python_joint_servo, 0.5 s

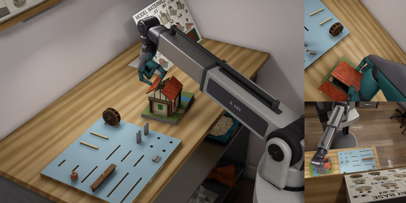R joints 37 100 221 0 -101 -28, 564 -397 987, -61 11 -78, 77 -13 -62, 24, tips 15 16 109, 16 79 111, 7 32 70, -7 29 64, -17 31 57. Torso joints 592. Base. Camera 192 1135 1954, 21 -80 -56, -97 -24 -2
arm.servo_j([0.652, 1.745, 0.221, -0.007, -1.768, -0.481])
arm.gripper.move(0.024)
arm.move_thumb(0.015, 0.016, 0.109)
arm.move_index(0.016, 0.079, 0.111)
arm.move_middle(0.007, 0.032, 0.070)
arm.move_ring(-0.007, 0.029, 0.064)
arm.move_little(-0.017, 0.031, 0.057)
torso.move(0.592)
base.move(0.000, 0.000, 0.000)

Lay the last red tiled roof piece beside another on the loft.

arm.servo_j([0.669, 1.737, 0.215, 0.025, -1.762, -0.470])
arm.gripper.move(0.010)
arm.move_thumb(0.015, 0.023, 0.108)
arm.move_index(0.017, 0.071, 0.109)
arm.move_middle(0.007, 0.033, 0.071)
arm.move_ring(-0.008, 0.029, 0.063)
arm.move_little(-0.017, 0.031, 0.058)
